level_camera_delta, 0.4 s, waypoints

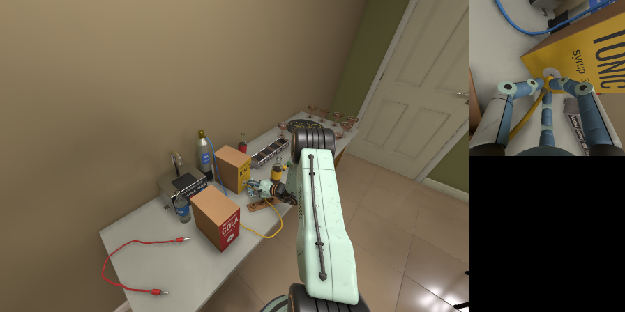R 81 717 658, -69 42 59, 35 -52 78, 11, tips 0 -14 144, 11 6 143, -12 7 144. Base. Head -38 38. Camera 771, 0 62 79, 100 0 0

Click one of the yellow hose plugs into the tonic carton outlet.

R498501501529501477489t500517490i479489485m522486484 B500500500
